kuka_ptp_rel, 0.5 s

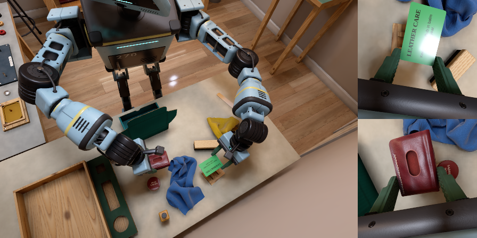R joints 139 17 -120 68 134 -64 -53, 619 -67 977, 1 35 -94, 100 0 1, 62. L joints 116 28 -83 56 102 -80 -49, 680 194 949, 10 -37 -93, -97 -26 0, 53. Torso joints 393. Base. Camera 836 -85 1738, -42 20 -89, 30 95 7

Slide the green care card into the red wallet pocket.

R: PTP_REL {A1 0.00, A2 -0.08, A3 0.03, A4 -0.11, A5 0.01, A6 -0.07, A7 0.01}
R: GRIP(52.1)
L: PTP_REL {A1 1.25, A2 -3.34, A3 2.79, A4 7.96, A5 1.82, A6 -6.52, A7 -5.59}
L: GRIP(51.6)
